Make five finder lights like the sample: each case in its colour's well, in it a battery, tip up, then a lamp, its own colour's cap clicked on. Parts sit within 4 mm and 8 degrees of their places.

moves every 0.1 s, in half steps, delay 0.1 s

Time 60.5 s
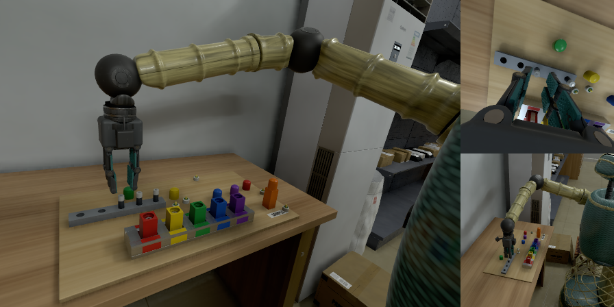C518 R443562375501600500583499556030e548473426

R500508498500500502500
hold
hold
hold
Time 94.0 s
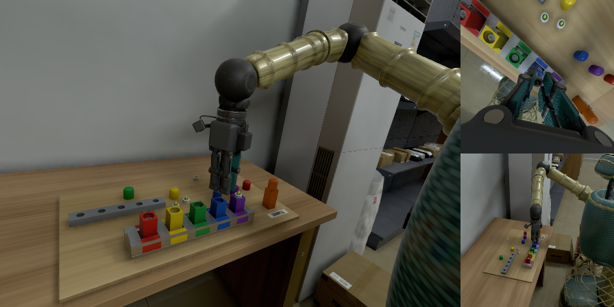C518 R502557375501600500551499586016e588460450

R498512498
R500506500
hold
hold
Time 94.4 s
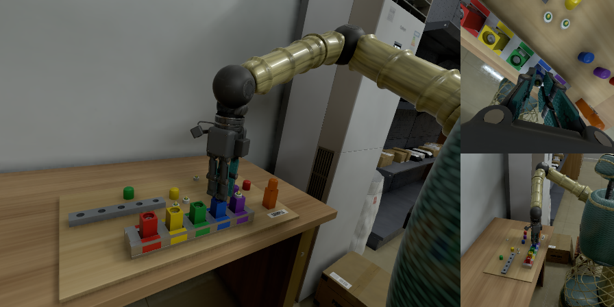C518 R502559374500600500551500586016e586461450

hold
R500506498
R500514498
R500516500
R500512500
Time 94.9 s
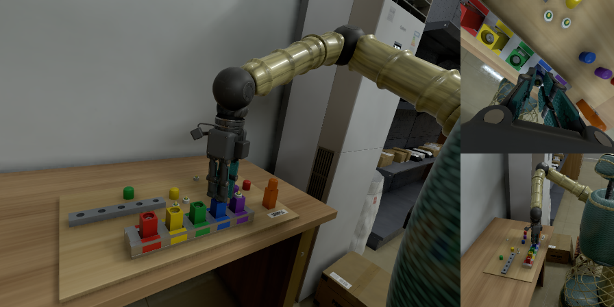C518 R502561374500600500551500586016e586462450

R500508500
hold
hold
hold
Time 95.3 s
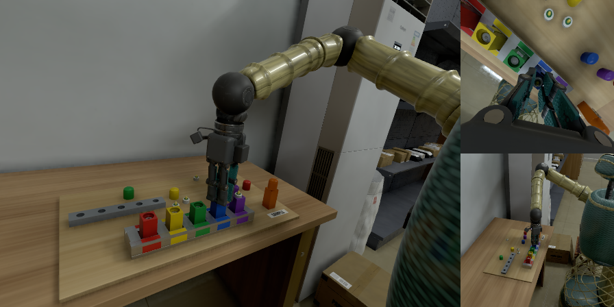C518 R502563374500600500551500586016e585463450

R500500500500500500514
hold
hold
hold
hold
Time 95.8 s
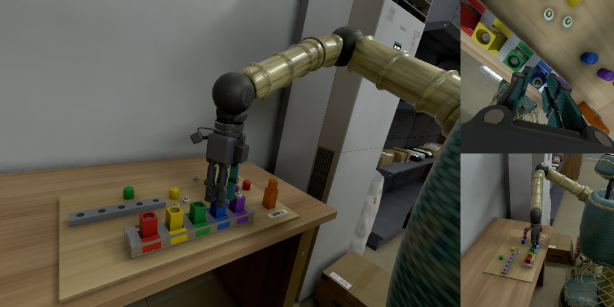C518 R502563374500600500551500586031e585463450

hold
R500482498
R500464500e510486499
R498460508e514488501
R493466522e518492505
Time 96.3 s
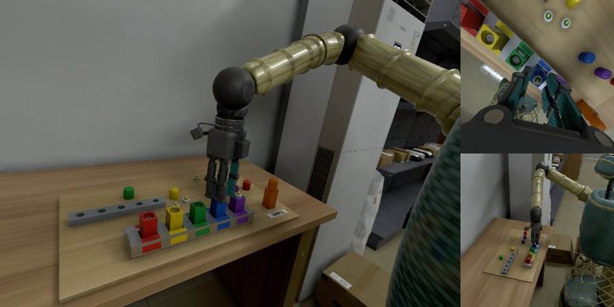C518 R502559374500600500551500586031e586461449

R481480553e523504513
R471494583500498500500e527516519
R467506598500496500500e527524521
R466510604500496500500e525526521
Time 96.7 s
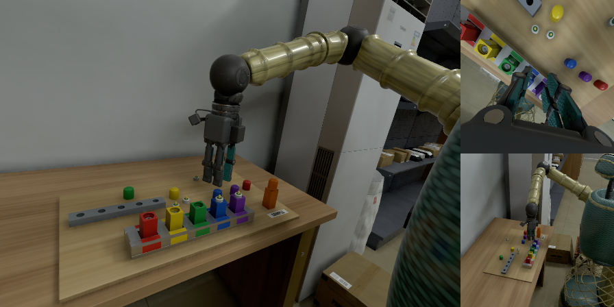C518 R498554385500600500550500586031e591462452

R464510602500494500500e519528519
R464512602502494500500e513528517
R466516604502494500500e509528515
R466518602e505528512
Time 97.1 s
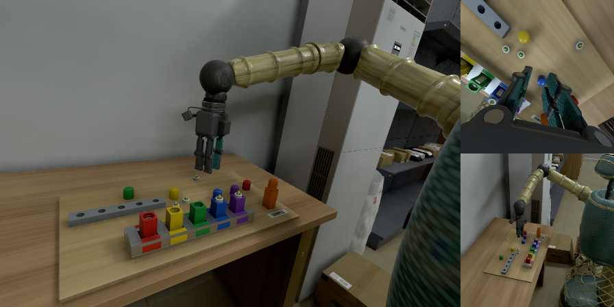C518 R490557407501600499547500588031e595468457

R467526598502496502500e499530510
R467532592502496502500e493536510
R476542569
R486546539502498500500
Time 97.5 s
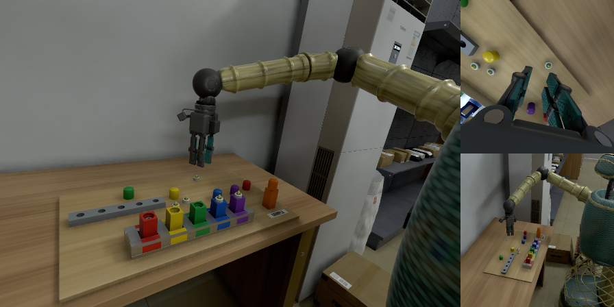C518 R483562429500600499544500590031e596475459

R493534516
R498516502
R500506498
hold
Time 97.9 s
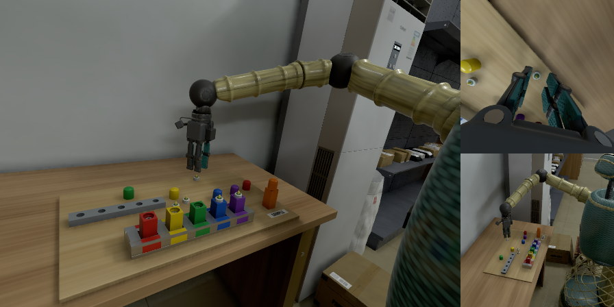C518 R481569435501600500543500590031e594479460

hold
hold
R500512498500500500495
R500526498e498518504
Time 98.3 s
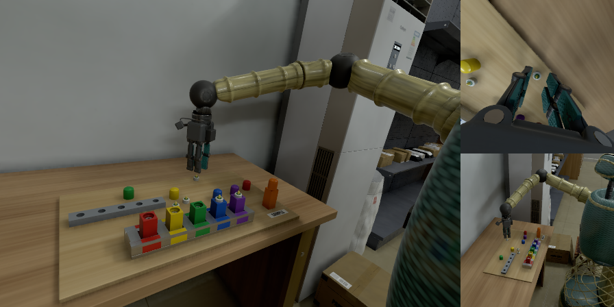C518 R481570435500600500543500590031e594479460

R500534500
R500532500
R500522500
R500516498
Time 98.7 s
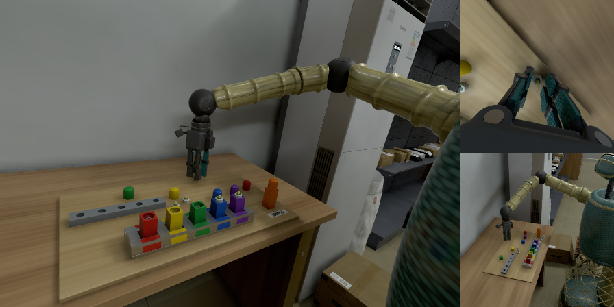C518 R481577434500600500543500590026e593483460

hold
hold
R500500500
hold
R500500500500500500482
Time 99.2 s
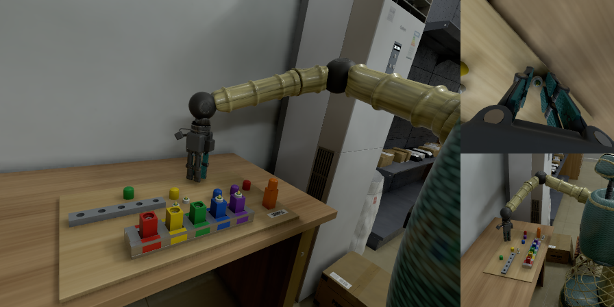C518 R481578434500600500543500590026e592483460

hold
hold
hold
hold
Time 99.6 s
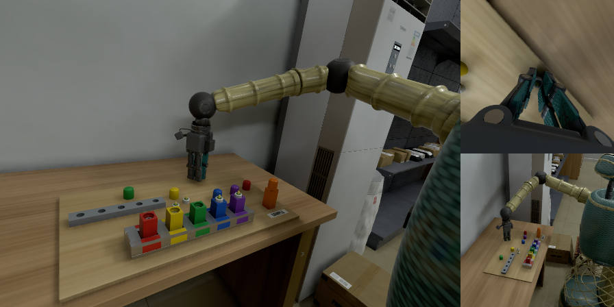C518 R481578434500600500543500590015e593483460

hold
R500480498
R500460492e508482498
R504442468e504472494
